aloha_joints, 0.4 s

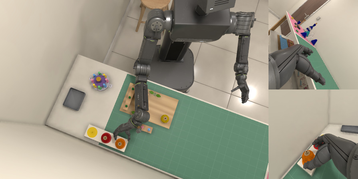R joints 31 13 -7 75 -33 -69 118, 669 -377 96, 75 -8 -66, -9 -100 2, 64, tips 12 1 105, 18 77 105, 3 78 106, -10 78 102, -23 77 91. L joints -40 29 9 109 25 22 101, 382 333 77, 76 -64 10, -64 -76 8, 81, tips 13 10 103, 18 -89 104, 3 -89 105, -11 -90 102, -24 -88 86. Torso joints 720. Base. Camera 647 -285 1384, -21 -2 -98, -4 100 -2
[-0.705, 0.499, 0.158, 1.894, 0.441, 0.387, 1.762, 1.00, 0.013, 0.010, 0.103, 0.018, -0.089, 0.104, 0.003, -0.089, 0.105, -0.011, -0.090, 0.102, -0.024, -0.088, 0.086, 0.532, 0.221, -0.115, 1.311, -0.577, -1.196, 2.067, 0.79, 0.012, 0.001, 0.105, 0.018, 0.077, 0.105, 0.003, 0.078, 0.106, -0.010, 0.078, 0.102, -0.023, 0.077, 0.091, 0.720, 0.000, 0.000, 0.000]

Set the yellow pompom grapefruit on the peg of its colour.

[-0.704, 0.499, 0.159, 1.896, 0.442, 0.384, 1.762, 1.00, 0.013, 0.010, 0.103, 0.018, -0.089, 0.104, 0.003, -0.089, 0.105, -0.011, -0.090, 0.102, -0.024, -0.088, 0.086, 0.281, 0.265, -0.128, 1.762, -0.349, -1.211, 1.787, 0.79, 0.012, 0.001, 0.105, 0.018, 0.078, 0.105, 0.004, 0.077, 0.106, -0.010, 0.078, 0.102, -0.023, 0.079, 0.091, 0.719, 0.000, 0.000, 0.000]
